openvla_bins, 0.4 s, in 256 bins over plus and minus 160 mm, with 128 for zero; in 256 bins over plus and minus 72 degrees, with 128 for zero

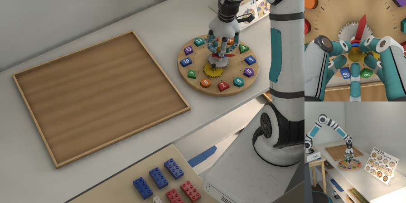R 247 -195 1698, -2 61 79, -60 63 -50, 31, tips 0 -23 146, 22 -7 146, 14 19 146, -14 19 146, -22 -8 146. Base. Camera 1316, 2 -61 -79

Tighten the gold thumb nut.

128 129 130 128 91 80 49 128 128 128 128 128 128 128 128 128 128 128 128 128 128 128 128 128 128
